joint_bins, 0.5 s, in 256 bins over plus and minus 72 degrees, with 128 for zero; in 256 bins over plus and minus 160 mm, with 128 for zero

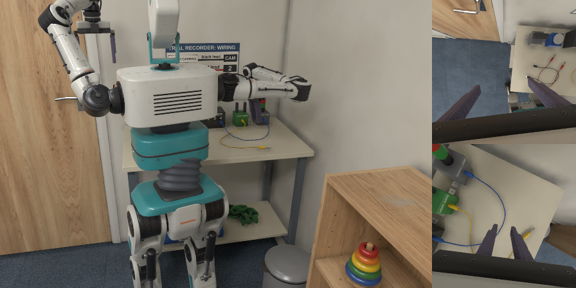R joints 108 106 -104 121 76 -98 100, 284 -539 121, 2 -21 -98, -100 -6 0, 36. L joints 145 18 -129 65 -38 101 -147, 484 175 421, 0 0 -100, 0 -100 0, 128. Torso joints 386. Base. Camera -1088 358 701, 82 -40 -41, -43 -90 2

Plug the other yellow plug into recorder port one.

121 150 123 143 126 128 183 71 128 128 128 128 128 128 128 255 128 128 128 128
